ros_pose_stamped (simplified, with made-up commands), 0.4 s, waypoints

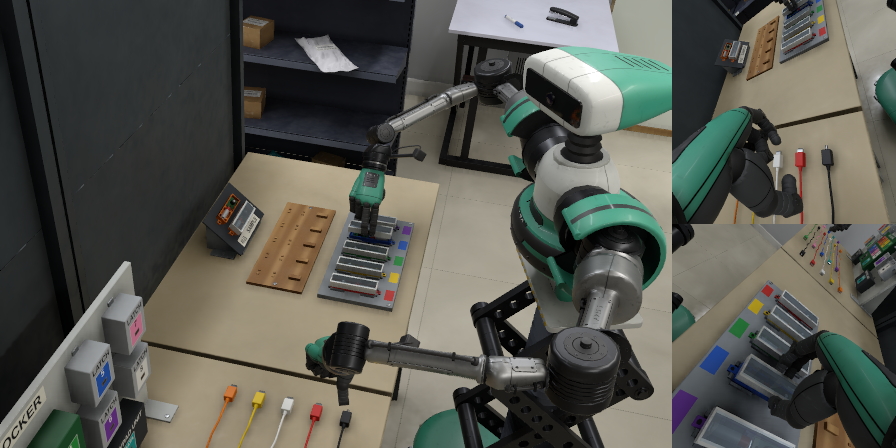R 387 -269 890, 2 4 -100, 26 96 4, 26, tips 14 26 124, 23 68 126, 6 68 125, -10 43 56, -22 42 51. L 491 311 959, 0 0 -100, -17 98 0, 25, tips 16 -19 106, 16 -74 108, 7 -44 74, -10 -40 66, -21 -39 59. Base. Camera 578 1225 1946, -6 -82 -57, -100 3 6
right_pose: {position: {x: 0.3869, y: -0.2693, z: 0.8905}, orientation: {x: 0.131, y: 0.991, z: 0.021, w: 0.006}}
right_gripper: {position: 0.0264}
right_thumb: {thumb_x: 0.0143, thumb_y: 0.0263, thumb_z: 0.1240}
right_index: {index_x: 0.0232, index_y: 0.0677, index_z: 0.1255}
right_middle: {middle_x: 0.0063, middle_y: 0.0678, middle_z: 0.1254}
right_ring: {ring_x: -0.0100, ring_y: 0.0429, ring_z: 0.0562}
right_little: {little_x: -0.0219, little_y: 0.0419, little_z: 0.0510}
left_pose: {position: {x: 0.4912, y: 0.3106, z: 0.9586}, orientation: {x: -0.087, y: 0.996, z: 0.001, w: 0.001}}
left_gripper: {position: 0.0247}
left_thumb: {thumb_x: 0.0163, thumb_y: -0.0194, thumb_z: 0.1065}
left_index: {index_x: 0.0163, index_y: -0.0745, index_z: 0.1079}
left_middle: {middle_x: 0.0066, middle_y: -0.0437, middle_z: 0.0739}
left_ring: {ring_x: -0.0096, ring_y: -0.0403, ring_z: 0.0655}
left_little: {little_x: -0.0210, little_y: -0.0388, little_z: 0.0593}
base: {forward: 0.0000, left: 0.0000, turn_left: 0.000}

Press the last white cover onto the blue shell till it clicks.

right_pose: {position: {x: 0.3856, y: -0.2672, z: 0.8820}, orientation: {x: 0.131, y: 0.991, z: 0.027, w: -0.001}}
right_gripper: {position: 0.0113}
right_thumb: {thumb_x: 0.0149, thumb_y: 0.0375, thumb_z: 0.1212}
right_index: {index_x: 0.0228, index_y: 0.0626, index_z: 0.1246}
right_middle: {middle_x: 0.0057, middle_y: 0.0622, middle_z: 0.1241}
right_ring: {ring_x: -0.0101, ring_y: 0.0432, ring_z: 0.0561}
right_little: {little_x: -0.0216, little_y: 0.0419, little_z: 0.0510}
left_gripper: {position: 0.0252}
left_thumb: {thumb_x: 0.0164, thumb_y: -0.0188, thumb_z: 0.1068}
left_index: {index_x: 0.0159, index_y: -0.0745, index_z: 0.1078}
left_middle: {middle_x: 0.0066, middle_y: -0.0437, middle_z: 0.0740}
left_ring: {ring_x: -0.0097, ring_y: -0.0405, ring_z: 0.0656}
left_little: {little_x: -0.0207, little_y: -0.0388, little_z: 0.0593}
base: {forward: 0.0000, left: -0.0001, turn_left: 0.000}
